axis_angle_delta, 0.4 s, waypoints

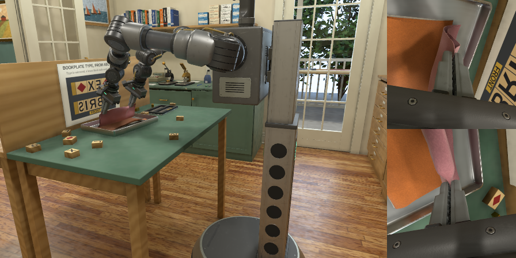R 691 -84 95, 47 -6 -88, 87 -12 47, 2. L 718 105 95, 47 -6 -88, 87 -12 47, 2. Base. Camera -203 1156 384, 37 -88 -28, -92 -38 -1

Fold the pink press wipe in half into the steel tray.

right position: -2.1 0.3 -1.8; rotation: 0.00 0.99 -0.10 0.7; gripper: 0.0
left position: -2.1 0.2 -1.7; rotation: -0.06 0.99 -0.08 0.6; gripper: 0.0
base: 0.0 0.0 0.0
